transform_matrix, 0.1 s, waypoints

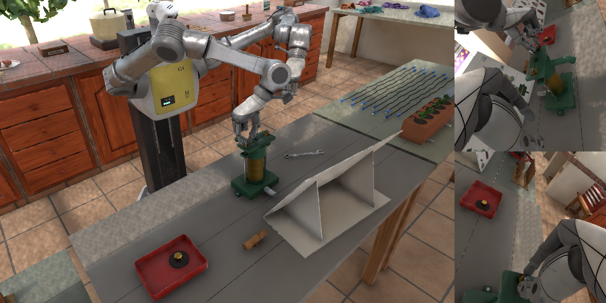R 658 -63 222, 0 0 -100, -35 -94 0, 3, tips 16 37 134, 17 64 136, 7 49 68, -11 46 60. L 600 203 266, 0 0 -100, -49 87 0, 12, tips 15 -31 134, 16 -70 135, 7 -47 80, -11 -43 71. Base. Camera 1269 -652 765, -63 53 -57, 65 76 -3
right matrix: 0.937 -0.349 0.002 0.658 -0.349 -0.937 -0.004 -0.063 0.004 0.003 -1.000 0.222; gripper: 0.003; thumb: 0.016 0.037 0.134; index: 0.017 0.064 0.136; middle: 0.007 0.049 0.068; ring: -0.011 0.046 0.060
left matrix: -0.872 -0.490 0.000 0.600 -0.490 0.872 0.000 0.203 0.000 0.000 -1.000 0.266; gripper: 0.012; thumb: 0.015 -0.031 0.134; index: 0.016 -0.070 0.135; middle: 0.007 -0.047 0.080; ring: -0.011 -0.043 0.071
base: 0.000 0.000 0.000

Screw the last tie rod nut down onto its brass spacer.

right matrix: 0.938 -0.346 0.000 0.656 -0.346 -0.938 -0.002 -0.062 0.000 0.002 -1.000 0.221; gripper: 0.005; index: 0.017 0.065 0.135
left matrix: -0.875 -0.485 0.000 0.600 -0.485 0.875 0.003 0.203 -0.002 0.003 -1.000 0.266; middle: 0.007 -0.048 0.079; ring: -0.010 -0.043 0.071
